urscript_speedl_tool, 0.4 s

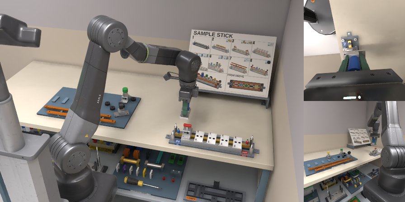R 137 786 1153, -1 100 0, 27 0 96, 30. Base. Camera 933, -1 54 84, 100 1 0

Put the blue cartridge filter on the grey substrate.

speedl(in_tool([-0.155, -0.049, 0.124, 0.00, 0.01, 0.00]), a=5)
rq_move(212)
set_base([0.000, 0.000, 0.000])
